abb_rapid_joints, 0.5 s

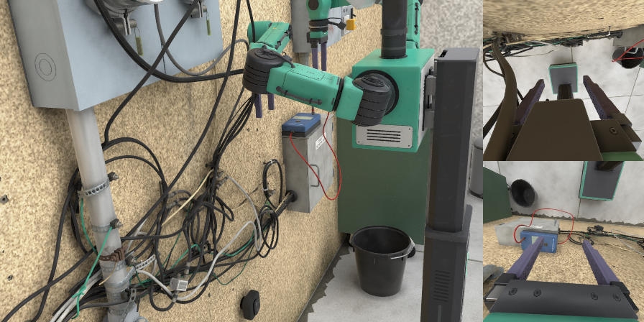R joints 3 141 -16 90 -39 83 167, 378 -389 1190, 0 0 -100, 0 100 0, 80. L joints 107 15 -84 95 108 -99 82, 433 -31 1143, 0 0 -100, 0 -100 0, 80. Torso joints 821. Camera -192 1306 1550, 44 -82 -36, -89 -45 -8
T_ROB_R: MoveAbsJ [3.1,140.8,-15.9,89.7,-38.8,83.2,167.5], vmax, fine, tool0;
T_ROB_R: g_MoveTo 80.0;
T_ROB_L: MoveAbsJ [107.1,15.3,-83.7,94.6,107.5,-99.1,81.6], vmax, fine, tool0;
T_ROB_L: g_MoveTo 79.8;
Set_torso [821.2];

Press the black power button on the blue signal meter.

T_ROB_R: MoveAbsJ [3.4,140.8,-16.0,89.9,-38.8,83.3,167.5], vmax, fine, tool0;
T_ROB_L: MoveAbsJ [107.2,17.1,-83.2,100.5,108.4,-98.6,85.8], vmax, fine, tool0;
T_ROB_L: g_MoveTo 38.1;
